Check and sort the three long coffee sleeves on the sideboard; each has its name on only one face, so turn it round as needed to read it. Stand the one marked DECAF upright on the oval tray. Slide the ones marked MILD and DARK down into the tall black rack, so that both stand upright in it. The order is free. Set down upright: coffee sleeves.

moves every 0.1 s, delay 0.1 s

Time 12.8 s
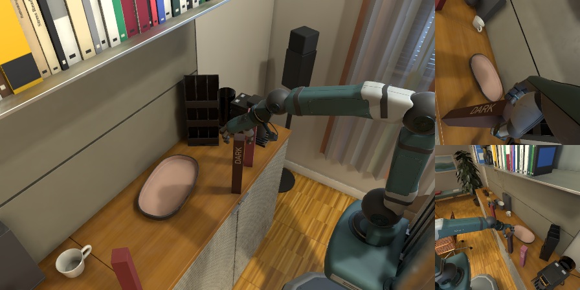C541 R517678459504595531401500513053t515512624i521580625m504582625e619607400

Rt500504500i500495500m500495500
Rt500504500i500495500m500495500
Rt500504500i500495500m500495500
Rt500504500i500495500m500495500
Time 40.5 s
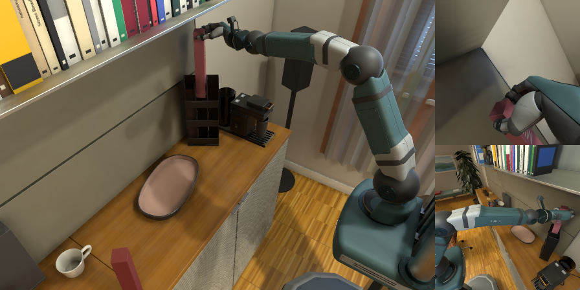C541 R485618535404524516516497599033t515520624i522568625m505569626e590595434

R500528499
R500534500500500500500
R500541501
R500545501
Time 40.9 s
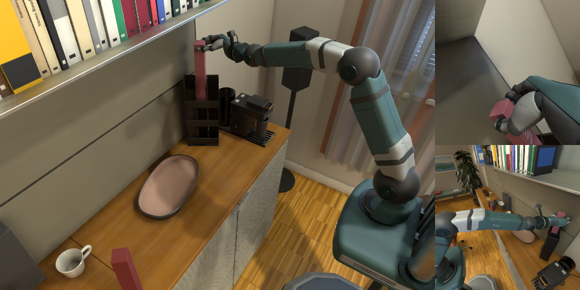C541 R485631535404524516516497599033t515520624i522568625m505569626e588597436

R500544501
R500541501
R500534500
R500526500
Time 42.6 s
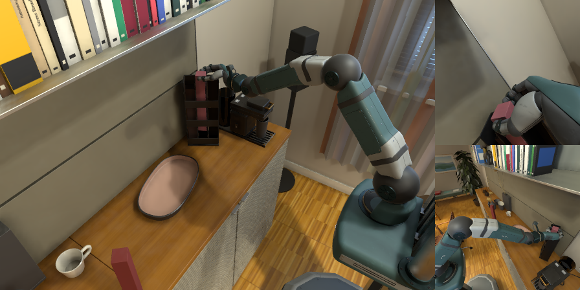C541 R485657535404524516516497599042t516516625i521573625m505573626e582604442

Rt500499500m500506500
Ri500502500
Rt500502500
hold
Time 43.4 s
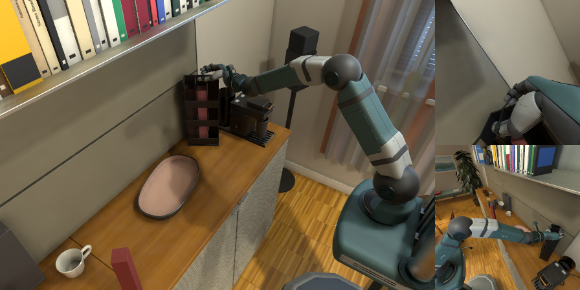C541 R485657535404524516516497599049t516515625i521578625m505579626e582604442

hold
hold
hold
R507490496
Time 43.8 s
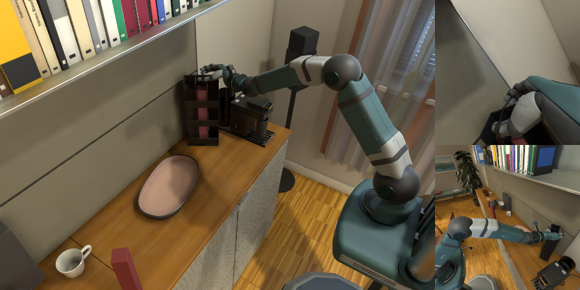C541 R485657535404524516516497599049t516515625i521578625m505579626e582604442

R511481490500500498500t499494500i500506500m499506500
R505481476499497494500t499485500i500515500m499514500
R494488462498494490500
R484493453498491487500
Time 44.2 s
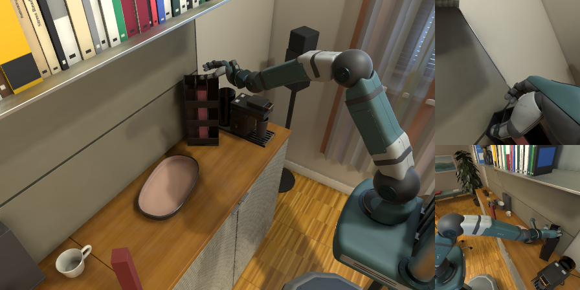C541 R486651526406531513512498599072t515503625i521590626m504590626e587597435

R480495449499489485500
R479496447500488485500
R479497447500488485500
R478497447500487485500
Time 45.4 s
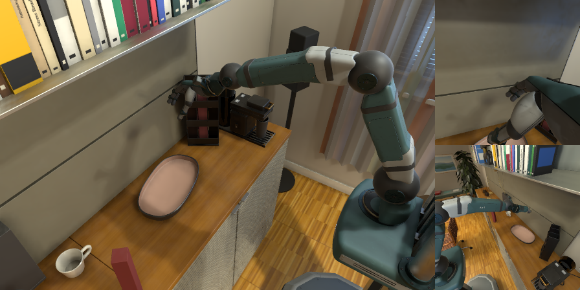C541 R464650461445579474455498589078t515500625i521593625m504593626e586590415

R485501445505484491500
R487502444505483492500
R487503442506483492500
R487505442506483493500
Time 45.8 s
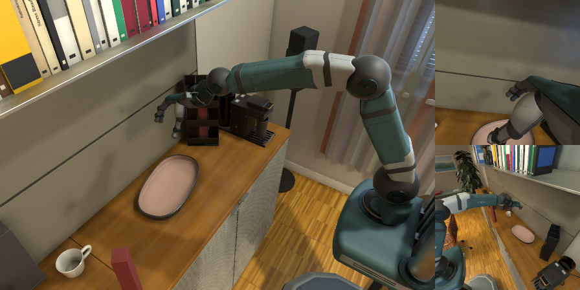C541 R459651438462587469434498575078t515500625i521593625m504593626e583590410

R487506442506483493500
R487506442506483494500
R487507442506483495500
R487508442506482496500
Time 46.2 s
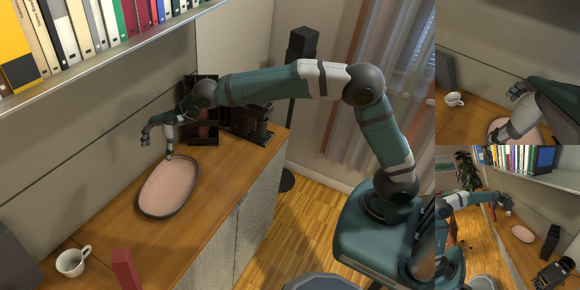C541 R454654415478593470417499556078t515500625i521593625m504593626e578593405

R486508442507482496500
R486509442507482496500
R486510443507482497500
R486510443506483498500
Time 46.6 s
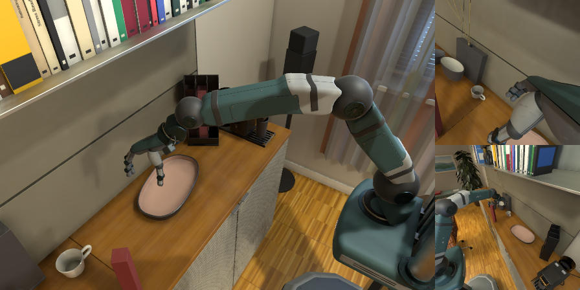C541 R449658392491597476405499532078t515500625i521593625m504593626e570598398

R486510443506483498500
R486511443507482499500
R486511443507482499500
R487510444507483500500
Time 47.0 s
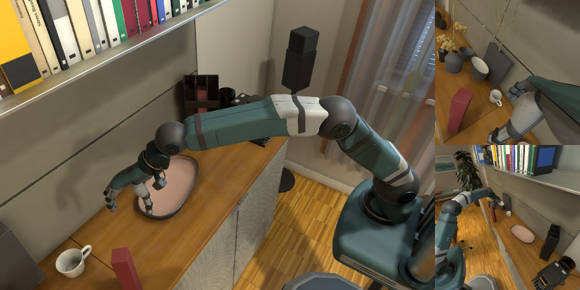C541 R443663369499599485400500507078t515500625i521593625m504593626e561607390

R488509447507484500500
R491508457505487500500
R494506469504491501500
R497503483502495501500
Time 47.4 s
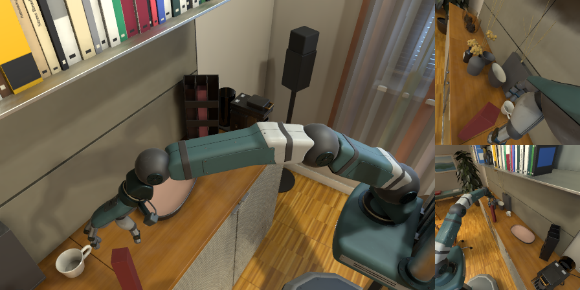C541 R439666351501600493401500488078t515500625i521593625m504593626e553618382

hold
hold
hold
R501507500t501505500i500495500m500495500
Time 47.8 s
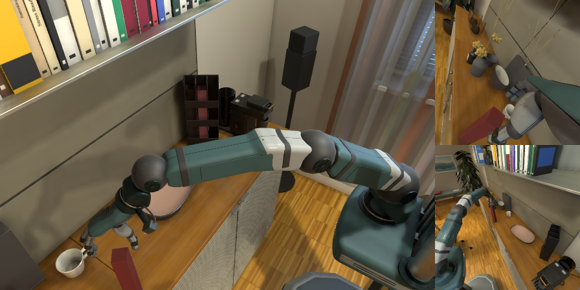C541 R439666350501600493401500486078t515500625i521593625m504593626e553620381

R501515500t501511500
R501521499500500500500i500495500
R500522499t500504500i500495500m500495500
R501519500t500499500i500499500m500499500
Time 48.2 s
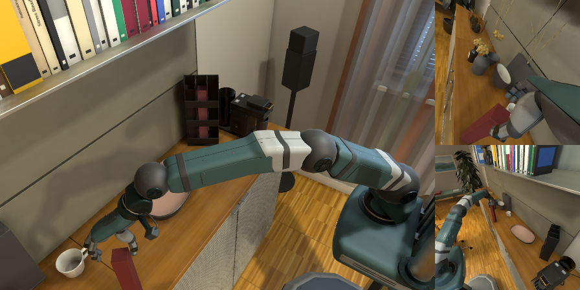C541 R439674349501600493401500486063t516509625i521587625m504588626e553619381

R501515500t500503500i500496500m500498500
R501508500t500502500m500497500
Rt500503500m500498500
Rt500499500i501500500m500499500
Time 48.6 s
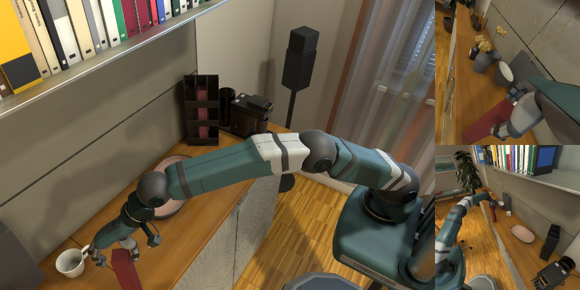C541 R439678349501600493401500486059t516510625i521583625m504584626e553619381

Rt500504500i500497500m500499500
Ri500495500m500495500
hold
Rt500504500i500495500m500495500
Rt500504500i500495500m500494500
Ri500495500m500494500
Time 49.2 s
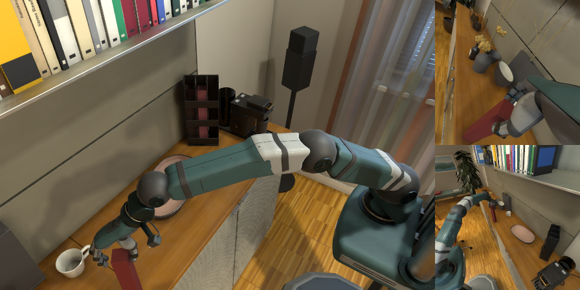C541 R439678349501600493401500486048t516515625i521578625m504579626e553619381

Rt499504500i500495500m500494500
Rt499504500i500495500m500494500
Rt500504500i500495500m500494500
Rt500505500i500495500m500494500
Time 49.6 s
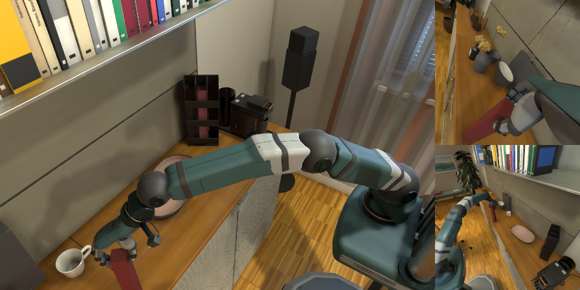C541 R439678349501600493401500486037t515519625i521571625m504572626e553619381

Rt500500499i500495500m500499500
Rt500504499i500499500m500499499
Rt501509498i500497499m500498498
Rt501514498i500495499m500496499
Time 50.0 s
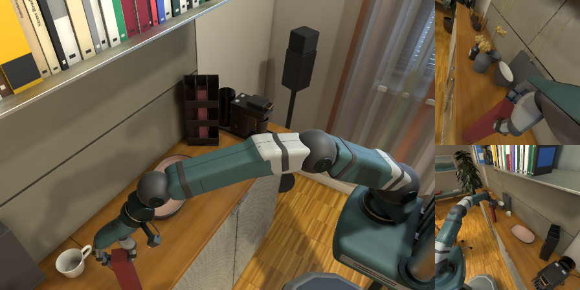C541 R439678349501600493401500486035t515519624i521569626m504570626e553619381

Rt501512498i500494498
Ri500493498m500495499
hold
hold
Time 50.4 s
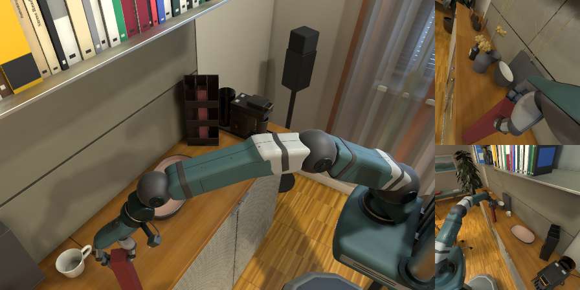C541 R439678349501600493401500486033t515521624i521569625m504569626e553619381

R500489501
R500477504
R501472514500502500500
R503475526500504500500
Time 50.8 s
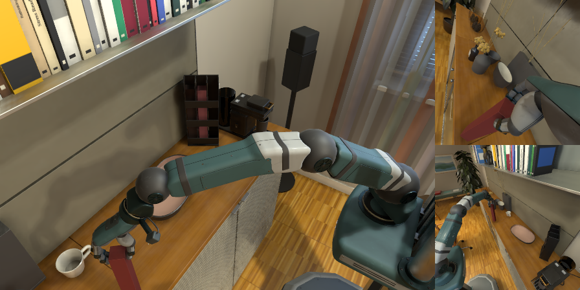C541 R439672350501600493401500486033t515521624i521569625m504569626e554618382

R504484540500506500500
R505493551500507500500
R505499556500508500500
R505500558500509500500
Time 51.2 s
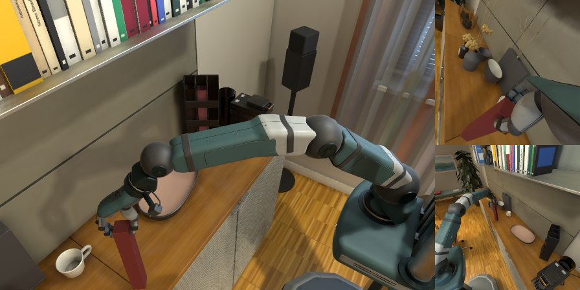C541 R441667368500600493400500495033t515521624i521569625m504569626e558611390

R505499558500509500500
R505499559500509500500
R506499559500509499500
R506498559500509499500
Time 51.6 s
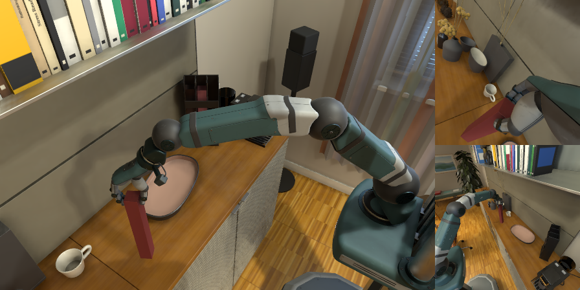C541 R443667391499600493400500509033t515521624i521569625m504569626e561606398

R506498559501509500500
R506497559501509500500
R506498559500509500500
R506499558500509500500
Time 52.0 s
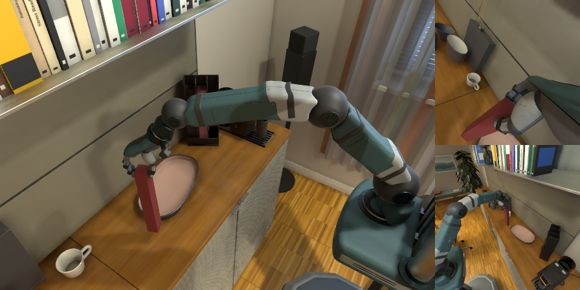C541 R445666415499600493402500522033t515521624i521569625m504569626e563605407

R507499559500509500500
R507499559500509500500
R507500559500509500500
R507501558500509500500
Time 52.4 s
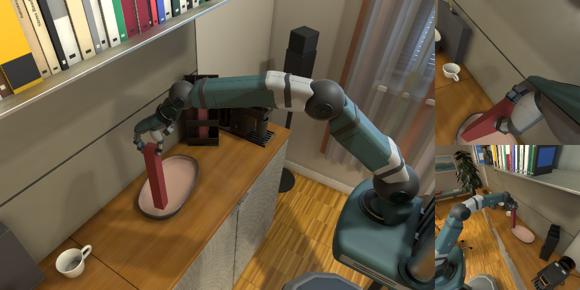C541 R448666439498600493406500535033t515521624i521569625m504569626e563607415

R506500552501508500500t499511498
R505500545501506500500
R504500533500505500500
R503500523500504500500
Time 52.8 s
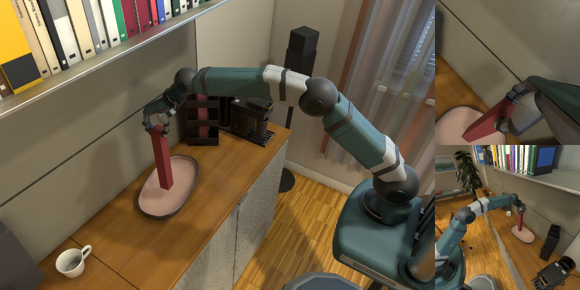C541 R450666459497600494410500544033t514521624i521569625m504569626e562611422

R502500512
hold
hold
hold
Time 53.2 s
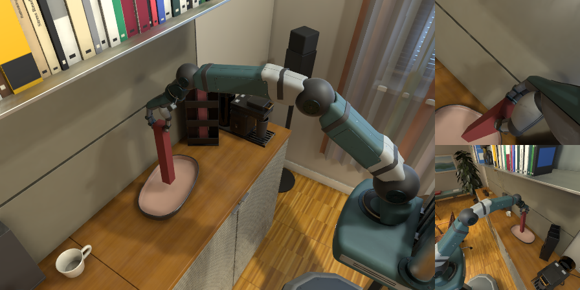C541 R451666463497600494411500546033t514521624i521569625m504569626e562611423

R501508500501499500500
R501516499502498500500
R501519498
R501516499501499500500
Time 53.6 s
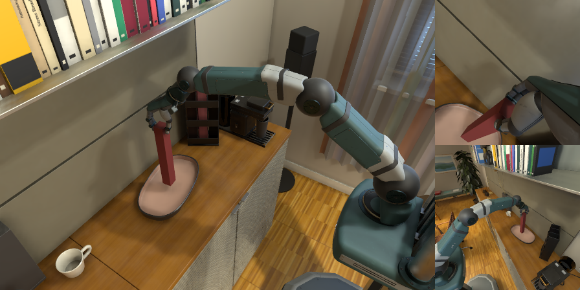C541 R451671463497600495411500545033t514521624i521569625m504569626e562611423

R501512499t501511498m501495498
R500509500
R500508500
R500508500
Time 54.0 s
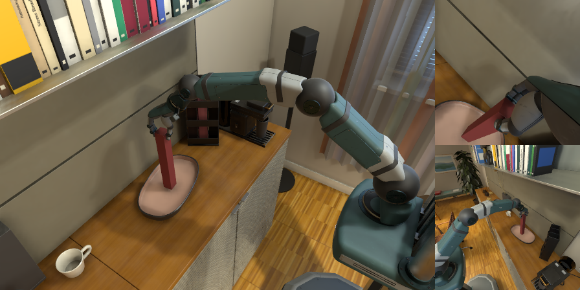C541 R451676463497600495410499544033t515521624i521569625m504569625e561612423

hold
hold
hold
Rt501508499i499495499m500497499
Rt500503500i500498500m500499500
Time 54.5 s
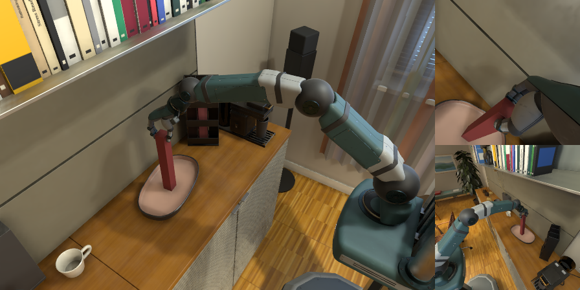C541 R451677463497600495410499544033t515521624i521569625m504569625e561612423

Rt500499500i500501500m500501500
Rt500497500i500503500m500503500
R500501500t500495500i500505500m500505500
Rt500488500i500514500m500514500
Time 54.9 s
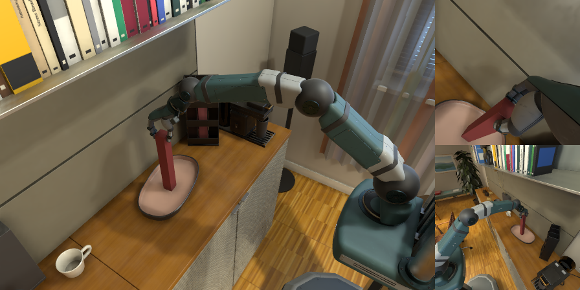C541 R451677463497600495410499544038t515518624i521571625m504571625e561612423

Rt500491500i500512500m500512500
Rt500495500i500508500m500508500
hold
hold
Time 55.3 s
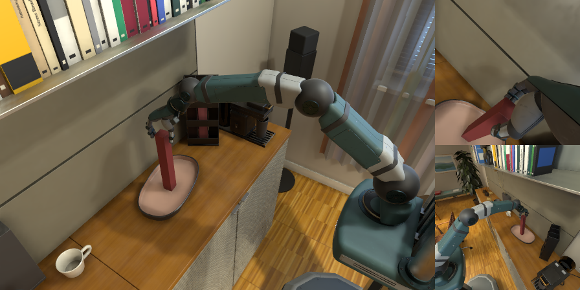C541 R451677463497600495410499544059t515510625i521583625m504584625e561612423

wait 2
R501489500t501489500i500511500m500511500
R501478501t501481500i500519500m500523500
R501470501t501482499i500518500
R501469501t500487498
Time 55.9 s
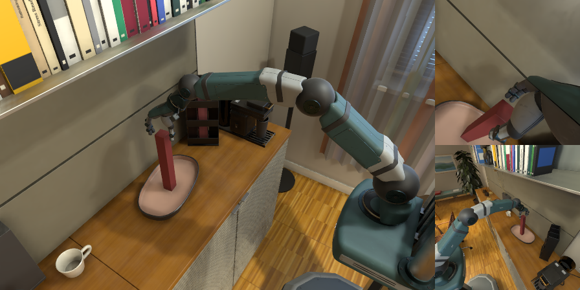C541 R451672463497600495410499544087t515496625i521598626m504599626e562611423

R501465501i500505498
R501462501i500503499
R501466501
R500475501
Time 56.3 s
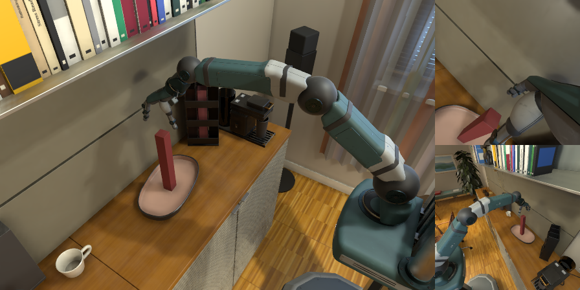C541 R452657463497600496410499544096t515488623i521603625m504606626e562610423

R500488500
R500496500
hold
hold
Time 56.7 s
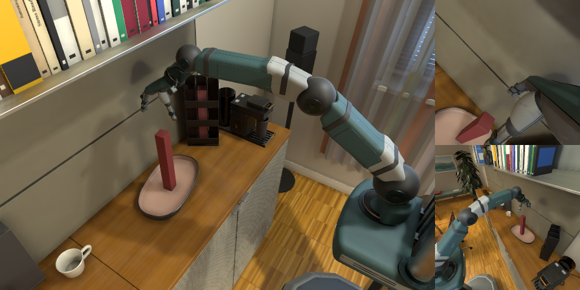C541 R452652464497600496410499544096t515488623i521606624m504606626e562611423

R500501500
hold
hold
hold
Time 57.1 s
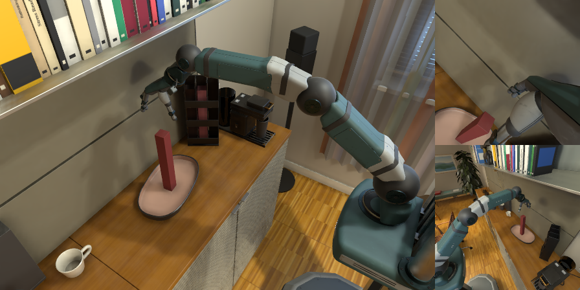C541 R452652464497600496410499544096t515488623i521606624m504606626e562611423

hold
hold
hold
hold
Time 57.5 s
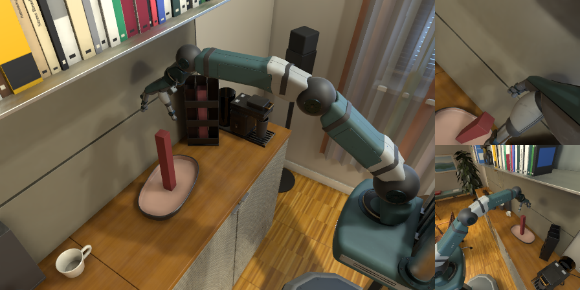C541 R451652464497600496410499544096t515488623i521606624m504606626e562611423

hold
hold
hold
hold
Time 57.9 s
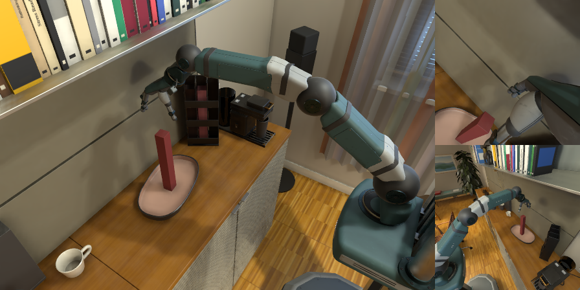C541 R451652464497600496410499544096t515488623i521606624m504606626e562611423

done
